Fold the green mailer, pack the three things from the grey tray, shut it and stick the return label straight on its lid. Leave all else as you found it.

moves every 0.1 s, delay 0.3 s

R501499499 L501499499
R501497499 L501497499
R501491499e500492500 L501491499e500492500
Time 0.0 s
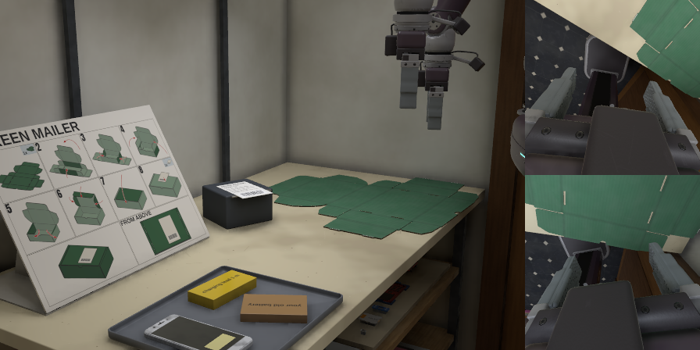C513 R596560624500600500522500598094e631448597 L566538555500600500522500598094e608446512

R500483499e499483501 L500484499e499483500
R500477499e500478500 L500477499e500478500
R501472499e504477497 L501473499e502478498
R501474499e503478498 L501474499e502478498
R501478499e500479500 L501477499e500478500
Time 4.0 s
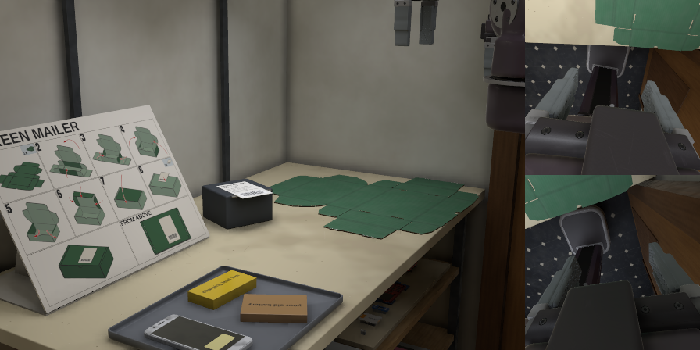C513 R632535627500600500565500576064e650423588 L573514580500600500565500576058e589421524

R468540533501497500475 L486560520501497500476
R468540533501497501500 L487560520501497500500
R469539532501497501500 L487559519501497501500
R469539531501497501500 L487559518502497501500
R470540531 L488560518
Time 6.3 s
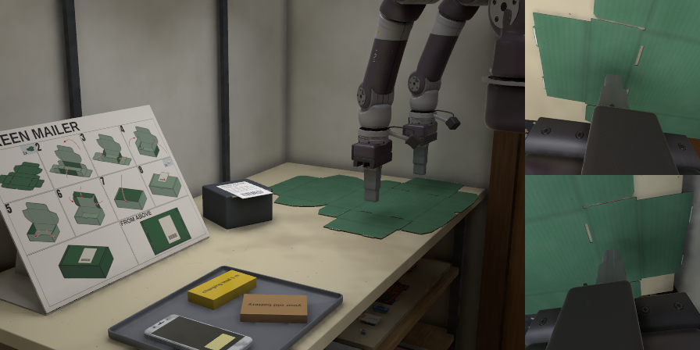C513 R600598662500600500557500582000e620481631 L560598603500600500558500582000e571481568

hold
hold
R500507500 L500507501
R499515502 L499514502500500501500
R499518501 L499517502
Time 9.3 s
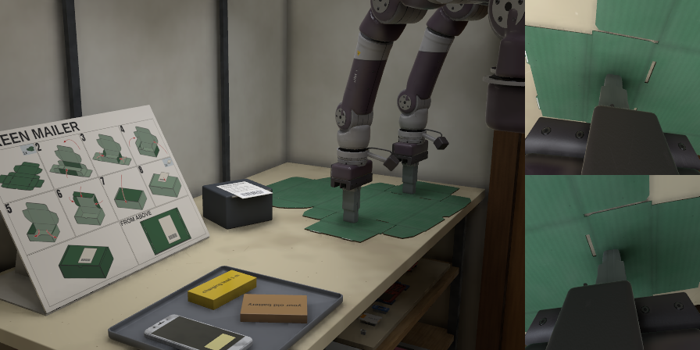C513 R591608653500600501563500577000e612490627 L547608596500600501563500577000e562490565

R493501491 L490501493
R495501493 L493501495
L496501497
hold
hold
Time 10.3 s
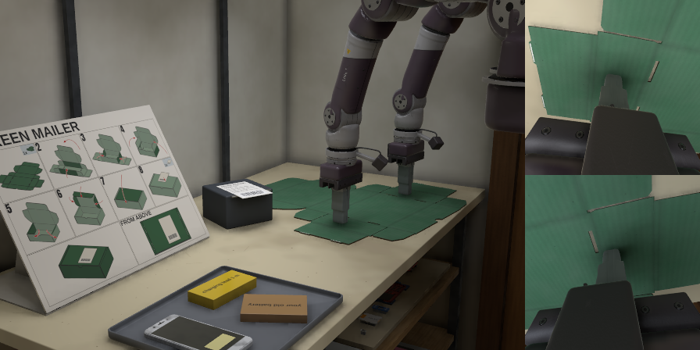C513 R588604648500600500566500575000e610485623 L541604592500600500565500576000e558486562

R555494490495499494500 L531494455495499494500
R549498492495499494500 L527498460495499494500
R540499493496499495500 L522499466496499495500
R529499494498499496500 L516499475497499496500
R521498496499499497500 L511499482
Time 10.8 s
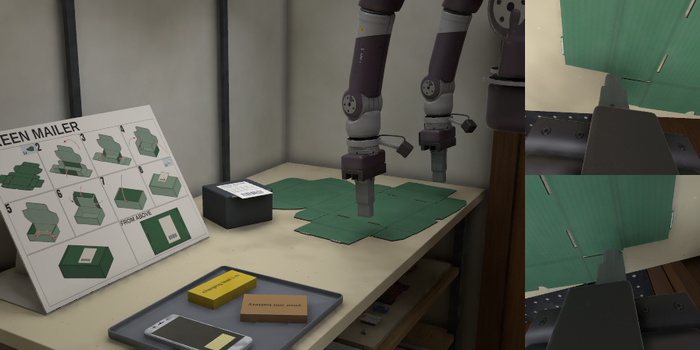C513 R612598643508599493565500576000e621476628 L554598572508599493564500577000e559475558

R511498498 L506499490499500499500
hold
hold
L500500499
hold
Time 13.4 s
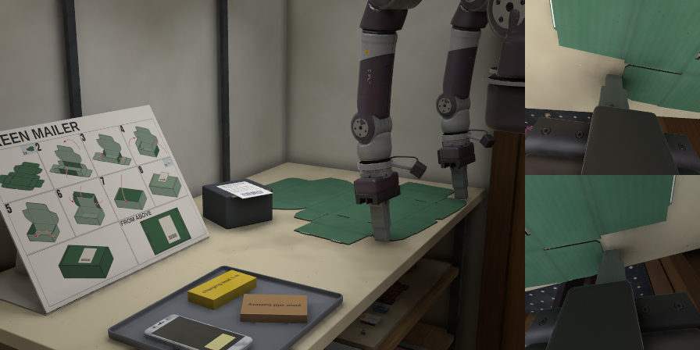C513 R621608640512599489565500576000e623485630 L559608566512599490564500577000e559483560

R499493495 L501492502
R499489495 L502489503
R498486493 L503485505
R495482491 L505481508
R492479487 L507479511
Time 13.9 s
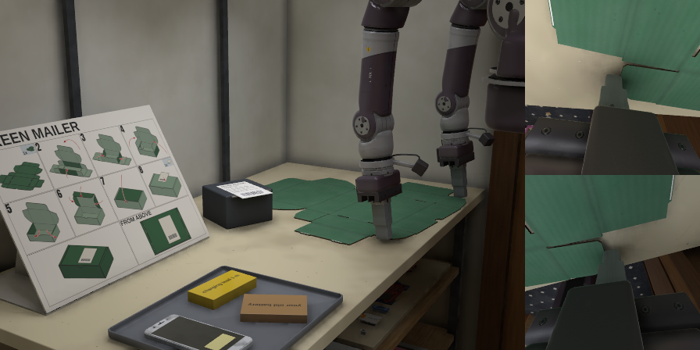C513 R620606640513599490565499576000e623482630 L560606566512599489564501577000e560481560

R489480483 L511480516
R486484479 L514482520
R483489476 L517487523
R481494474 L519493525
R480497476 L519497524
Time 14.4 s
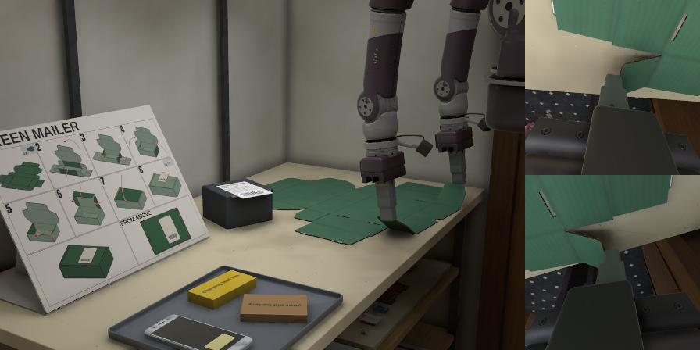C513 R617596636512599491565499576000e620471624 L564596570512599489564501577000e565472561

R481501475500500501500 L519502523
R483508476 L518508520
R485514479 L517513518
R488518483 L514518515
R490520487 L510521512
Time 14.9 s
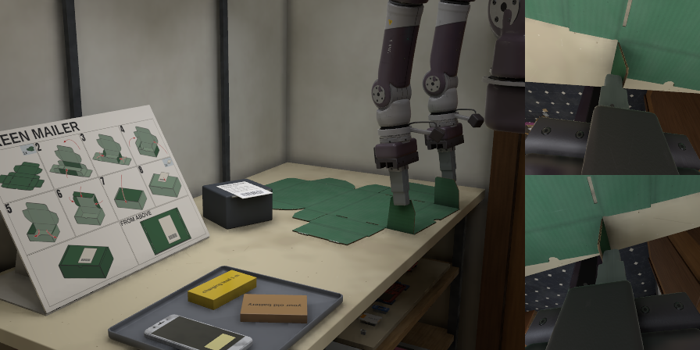C513 R606595624512599490565500576000e611471616 L573595583512599489564501577000e575474566

R494518491 L506519507
R497514495 L503514503
R499509497 L502509500
R500505498 L501505499
R500502499
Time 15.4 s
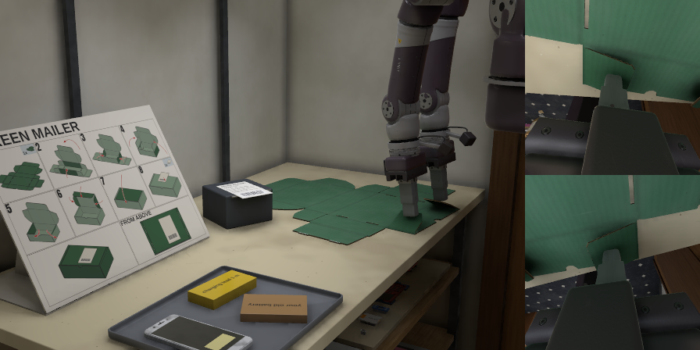C513 R601603617512599490565500576000e606478613 L579603589512599489564500577000e578483569

L500502499
hold
hold
R500486499 L500487499
R500470501 L499472499
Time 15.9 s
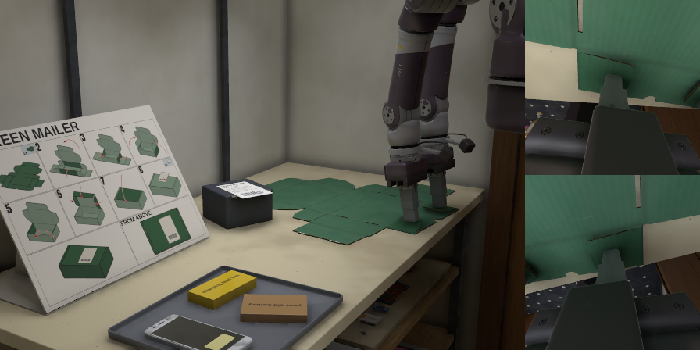C513 R601606616512599490565500576000e605481613 L579606590512599490564500577000e578485570

R498459508 L492459500501500501500
R495459517501500501500 L482458499501500502500
R490472532503500503500 L465472501502500503500
R487488545504500505500 L451489503503500505500
R485499553505500505500 L444498504504500506500
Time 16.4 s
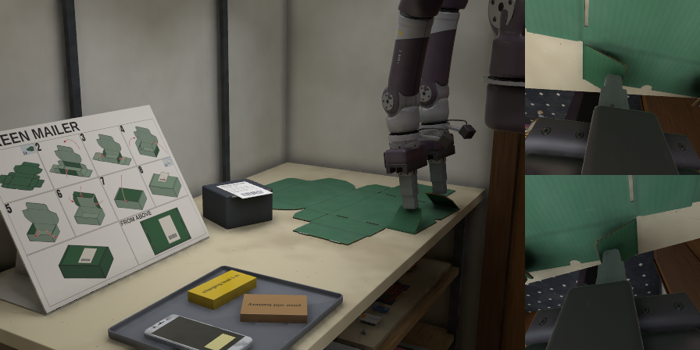C513 R600594619511599490565501576000e609468613 L577594590511599491564499577000e577472567

R484501555505500505500 L443500505505500506500
R485501553506500506500 L444501504505500507500
R485500552506500507500 L444500503505500507500
R484503552506500506500 L445503503505500507500
R483507551506500506500 L446507505505500507500
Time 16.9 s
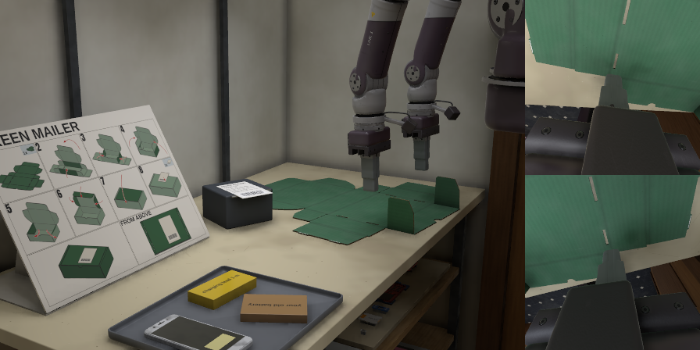C513 R593590644502600497565501576000e614471622 L551590593503600498564499577000e563472562

R482515545506500506500 L451515508505500507500
R483521538506500506500 L458520509505500507500
R486520527505500505500 L470519508504500506500
R491513517 L480514505503500504500
R496506507502500502500 L490506501
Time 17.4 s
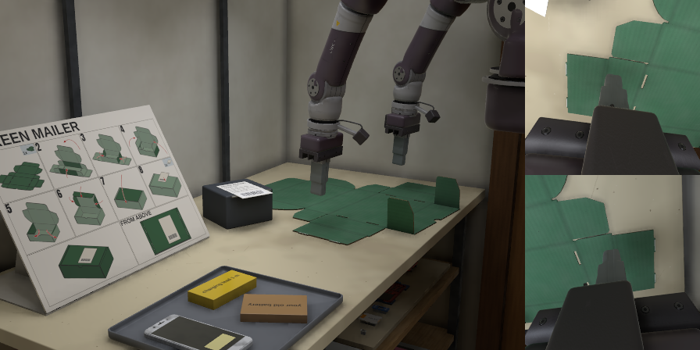C513 R585593668493600505564501577000e615482629 L526593596494600506564499577000e553480559

L497501499
hold
hold
R497504498501500500500 L498505499
R494510498 L496511499
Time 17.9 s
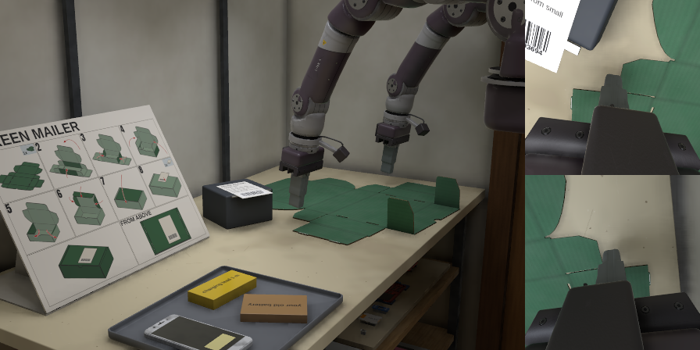C513 R581600677488599509564500577000e616493631 L517600599489599510564500577000e550488558

R496514498 L497515498
R499513499 L499514498
R500511499 L501512499
R501508498 L501508499
R501506498 L501506499
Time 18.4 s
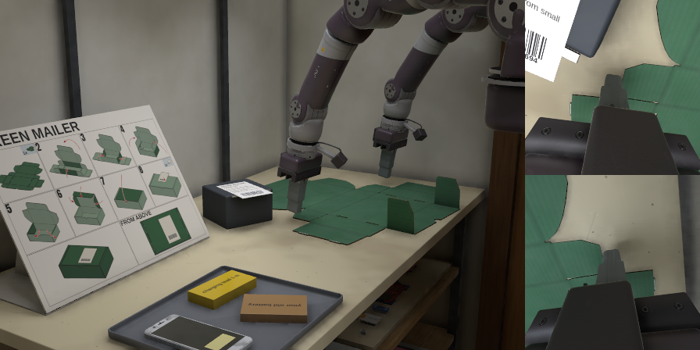C513 R579605676488599510564500577000e615498631 L516605599489599510564500577000e549494558

R501505499 L500505499
R500503499 L500503499
hold
hold
R500501498 L501501499
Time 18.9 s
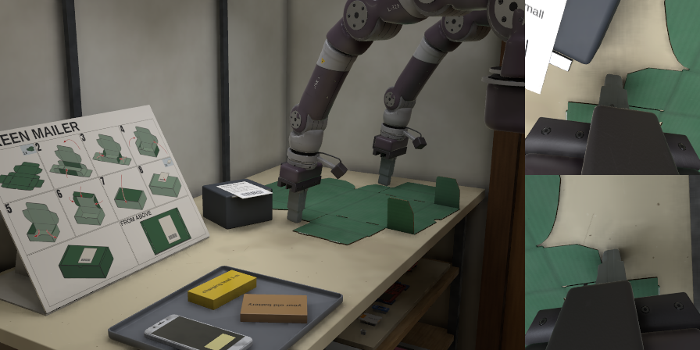C513 R579608676488599510564500577000e615502631 L516608599488599510564500577000e549498558

R499500498 L501500500500500501500
R498499496 L502499501
R497499495 L503499503
R497499495 L504499503
R497499495 L504499503
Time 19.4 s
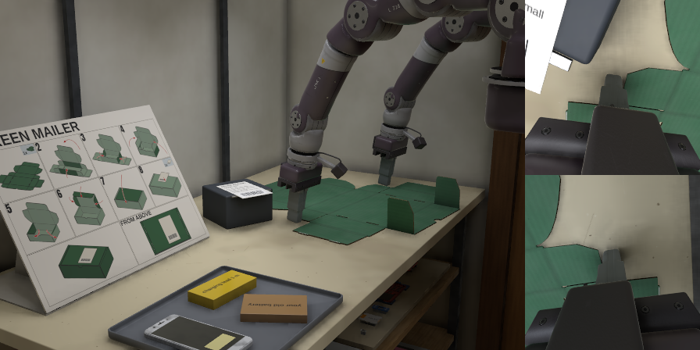C513 R579608676488599510564500577000e614501631 L516608599488599510564501577000e550497558

R498498495 L503499501
L502498500
R499495497 L502495500
R499492497 L502492501
R498488496 L503488502
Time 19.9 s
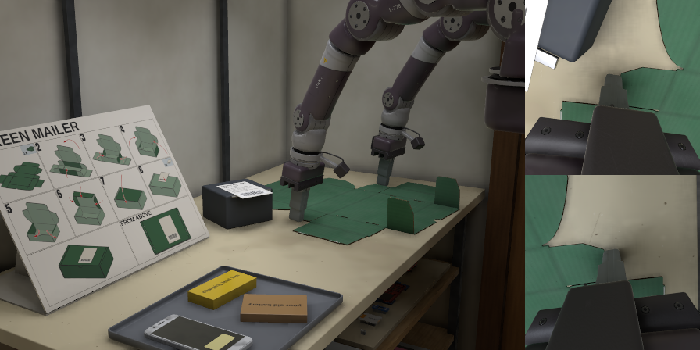C513 R578608674488599510564499577000e613500630 L517608601487599510564501577000e550497559

R497485495 L504484503
R495481492 L506481506
R492479488 L508479510
R488480484 L512479514
R485483480 L516482519
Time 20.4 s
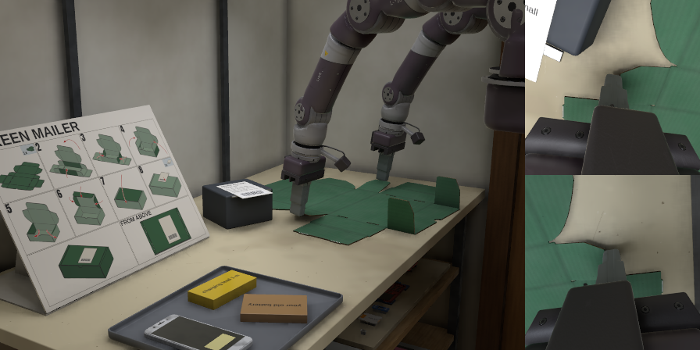C513 R577604674488599511564499577000e613496630 L518604601487599509564501577000e551493559

R482488476 L519488522
R481495474 L520494524
R480497476 L519498524
R481501476 L519502523
R483507477 L519508520
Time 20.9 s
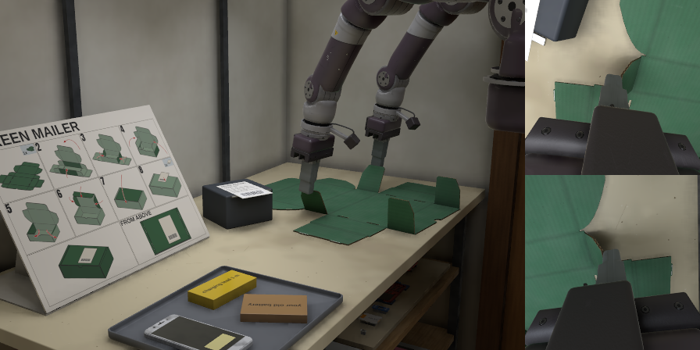C513 R570594665488599511564499577000e608485624 L525594610487599509564501577000e558487564

R485514479 L516513518
R487519483 L513518514
R490521487 L510521511
R494518492 L506518507
R498513495 L504514503
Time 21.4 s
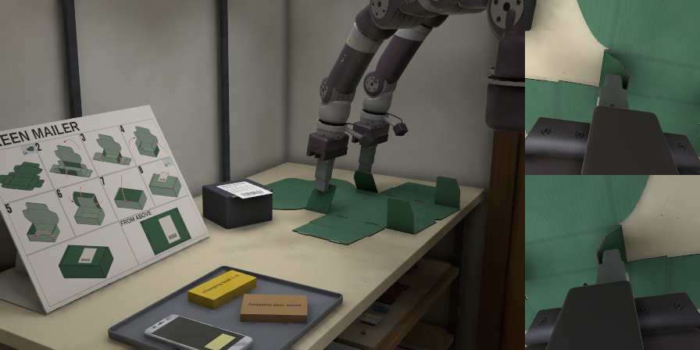C513 R561598654488599510564500577000e601489618 L534598621487599510564501577000e564497568

R500508497 L502508501
R500504498 L501505499
R500502498 L501502499
hold
hold
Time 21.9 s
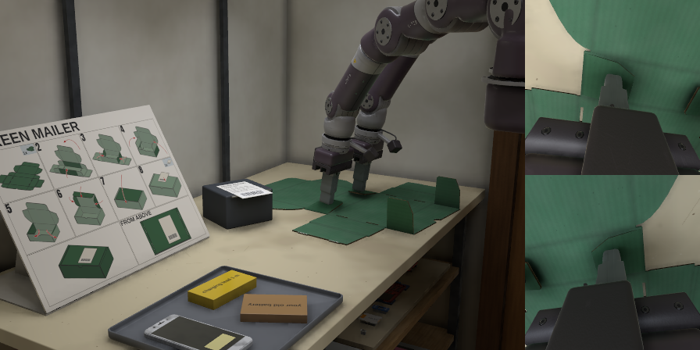C513 R559606651488599510564500577000e600495617 L537606624488599510564501577000e565505568

R500485498 L501485498
R501469497500499500540 L501469497500500500540
R507457491501494500540 L505455492500504500540
R516457483500488498540 L510454483499510500540
R522470476499480497540 L514465475497519499540
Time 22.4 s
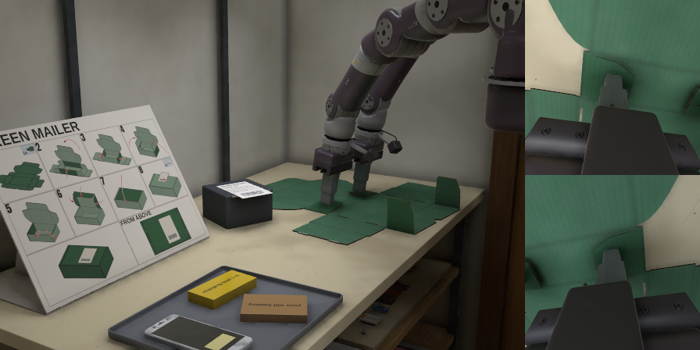C513 R558602651488599510564500577000e600490616 L537602624487599510564500577000e565499569

R526486471499473496540 L517482470496526499500
R527496469499470496521 L518492468496530499500
R526499467499469496500 L518495467496531499500
R524500465499469496500 L520497467496531499500
R521500463499469496500 L523497468496531500500
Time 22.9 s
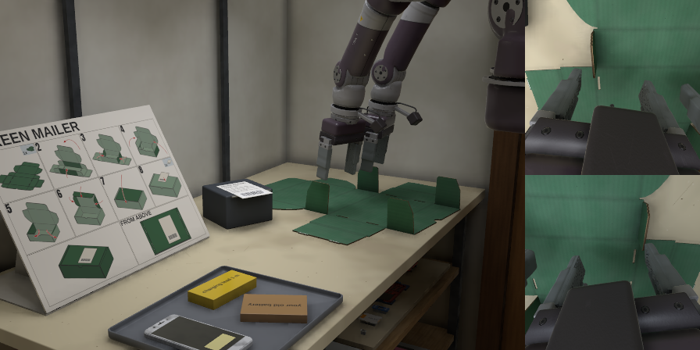C513 R567588642489599507541498591084e604474613 L542587615490599511581502558080e566478566

R519500462499469496500 L525498470496531500500
R518501461499470496500 L525499471495531499500
R517502462499470496500 L526501472495530499500
R516504463498470496500 L526501473496530500500
R516510466498470496500 L527501473496531500500
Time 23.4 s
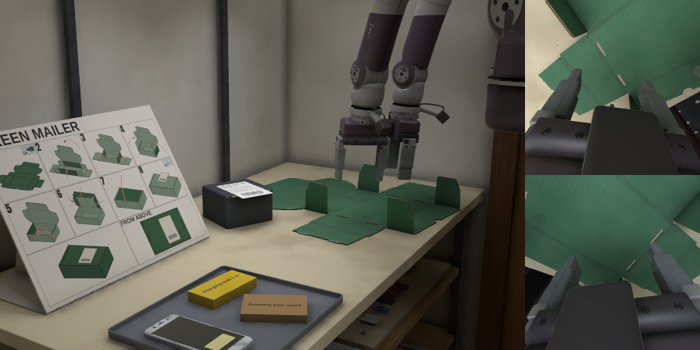C513 R578589624493600501486498599094e605467607 L553585600495600508600504505080e569468562

R515517471499471496500 L526500474496530499500
R512520481499475497500 L522500478497525499500
R507518490499481498500 L517500482498519499500
R503511496500490499500 L510500490498511500500
R501504499 L504500496
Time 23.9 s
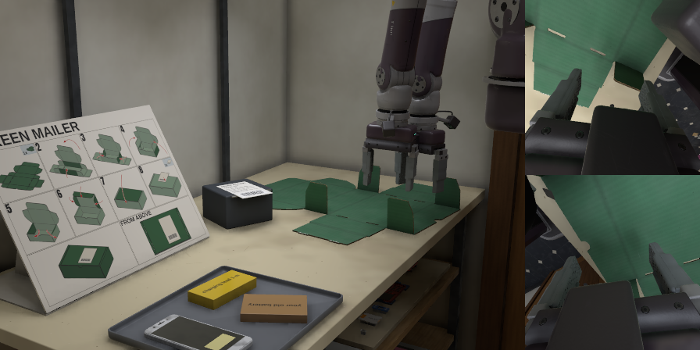C513 R586593606501600498436502576094e602469599 L566586585499600502587502451080e575463561

R501500499500500500500
R501499499 Le496498505
L500499499
hold
R500501499 L500500499
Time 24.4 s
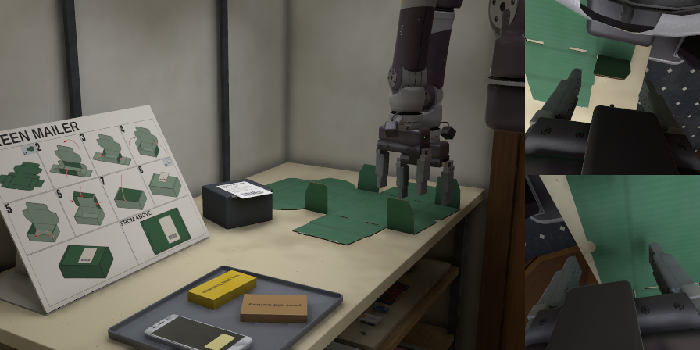C513 R588599603504600498423504564094e600474598 L571586581499600500577501436080e577462561

R501507498 L501504498500500499500
R501513498500501500500 L501509498500501499500
R500515499 L500515499
R500514499 L500520499
R501511499 L501521499
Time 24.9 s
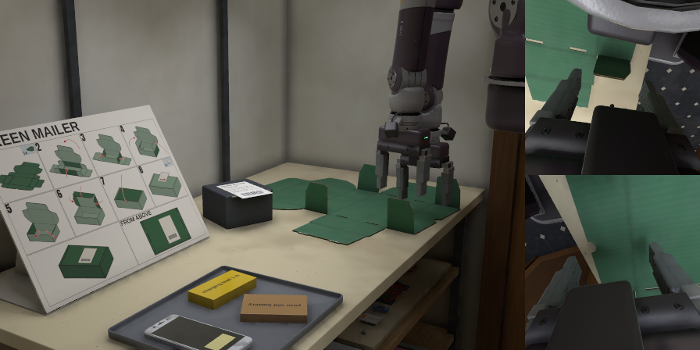C513 R588601603504600497423505564094e599476598 L571588580500600500577500436080e576464562

R501508499 L501520498
R501505499 L501517498
R502504498 L500513499
R503505498 L497508502
R504507497 L493504505
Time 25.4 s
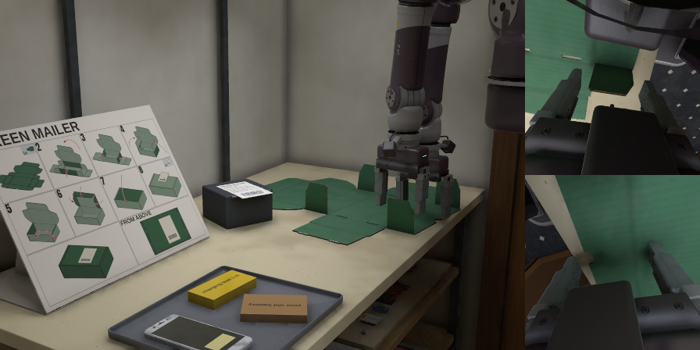C513 R588607603504600497424505565094e598482599 L571598580500600499576499435080e575474565

R505508497 L492499506
R506509497 L493495506
L494493506
L494491506
L494490507
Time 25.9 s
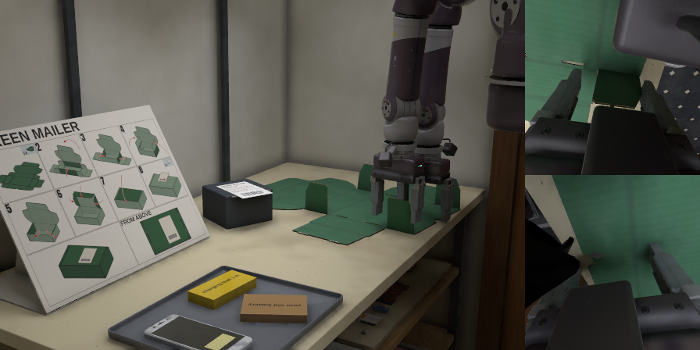C513 R588608603501600499424501565094e598482599 L569601582500600500576499435080e574477565

L493491507
L492492507
L492492508
L491492509
L490492510
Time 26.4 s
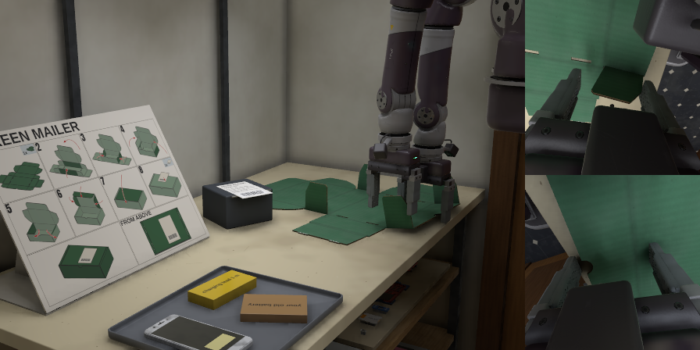C513 R588608603499600500424499565094e598482598 L567597583501600499576498435081e572474565

L490493510
L490494510
L489496510
L488496510
L488497511
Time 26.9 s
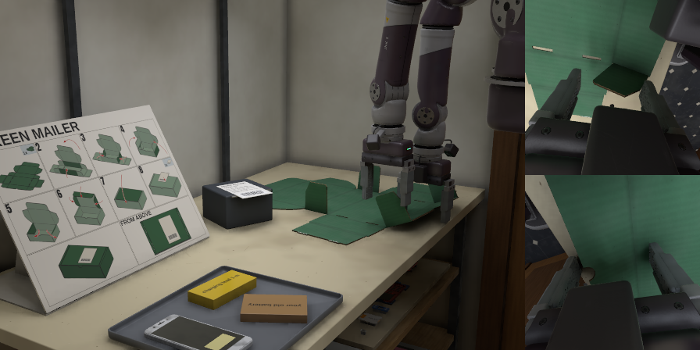C513 R588608603499600500424499565094e598482598 L564593586501600499576498435081e571471564

L488498511
L487499511502500502500
L486500512503500503500
L485502513503500504500
L484504513503500504500
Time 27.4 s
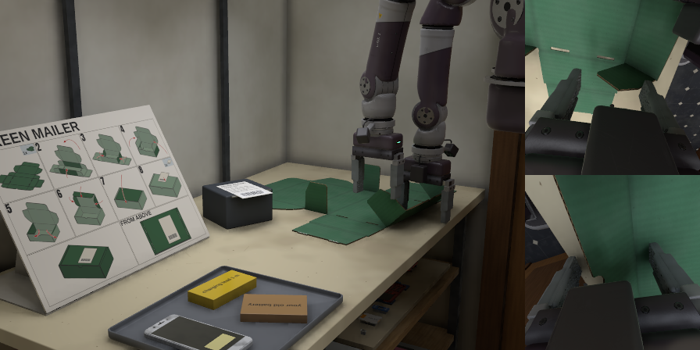C513 R588608603499600500424499565094e598482598 L559591590502600499576498435081e569471563

L484507513503500503500
R506507497 L485509512503500503500
R504501498 L490507508
R501496500497499496500 L495505503
R497495503499499499500
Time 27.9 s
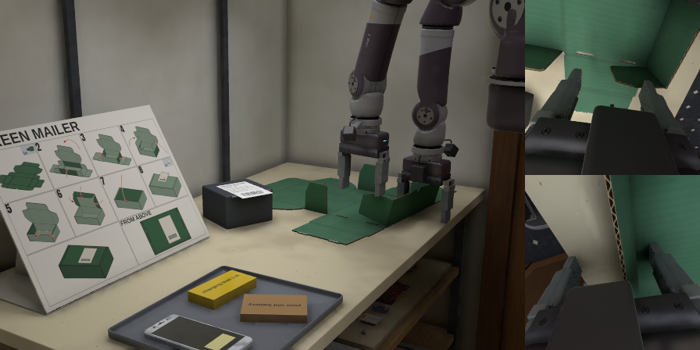C513 R588608603499600500424499565094e598482598 L551591597498600502576503435080e566475564

R492495506502500502472
R491497507
R490499507500500500460
R491500507500500500472
R493500505500500500472
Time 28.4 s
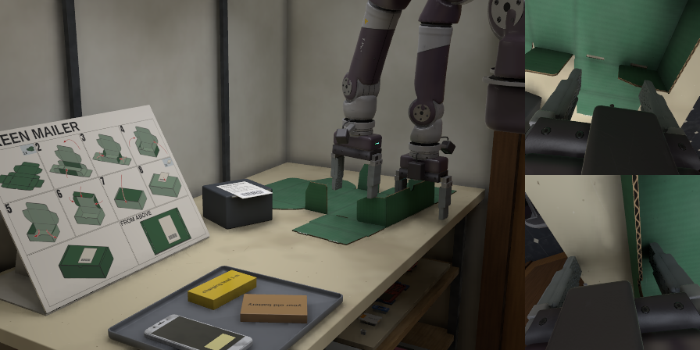C513 R587607605500600500423500564082e598481599 L549592599497600503576504435080e565476564

R496499503
R499499501500500500486 L500501499
R500500500 L499491500
R500502499 L495482504
R501504499 L483480514500500500500
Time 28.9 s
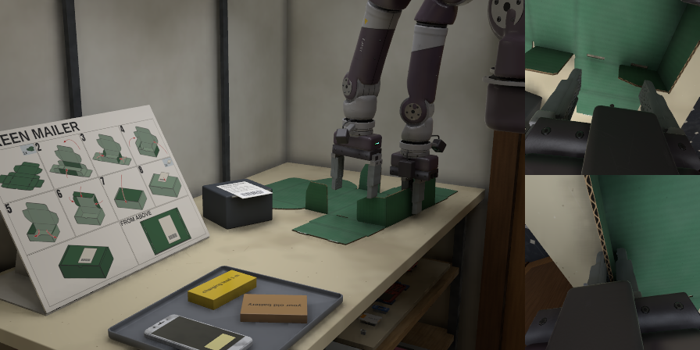C513 R582607608500600500424500564007e598482600 L549592599497600503576504435080e565475564

R501506499 L469487524498500499500
R501508499 L461496531498500498500
R502510499 L461504532498500498500
L472516523499500498500
L484525513
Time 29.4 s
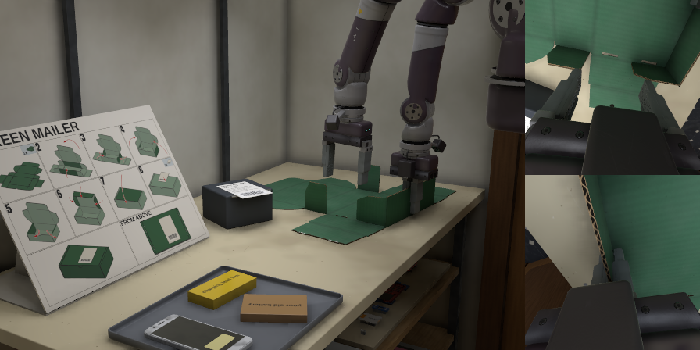C513 R582607608499600501424499565007e598482600 L540585606498600502576503435080e561479564

L494525506
L499519502
L500510501
hold
L500500500
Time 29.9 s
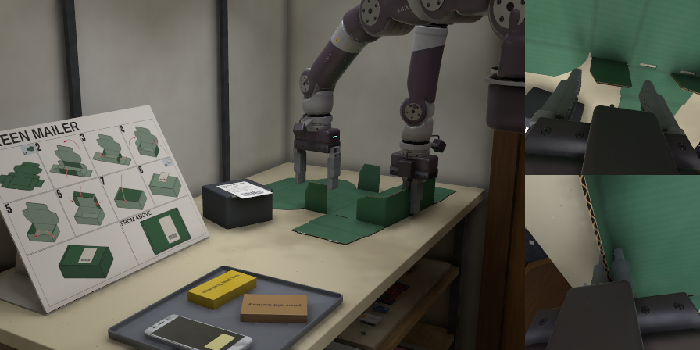C513 R582607608499600501424499565007e598482600 L530594615501600500576499435080e557499565

hold
L500501500
L500507501
L500514501499501500500
L502514498
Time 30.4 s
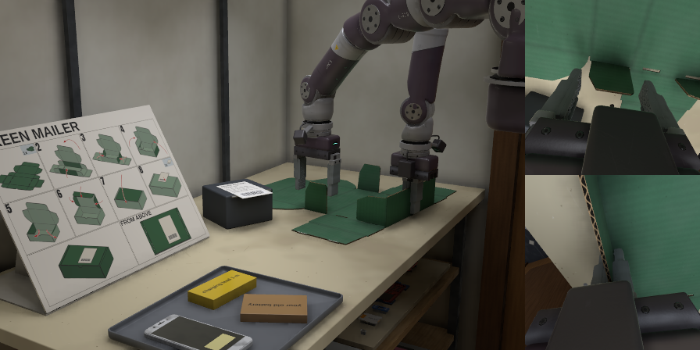C513 R582607608499600501424499565007e598482600 L530596615500600500576500435080e557499565

L505508496
L507501495
L507496495
L506493495500500500500
L506493494
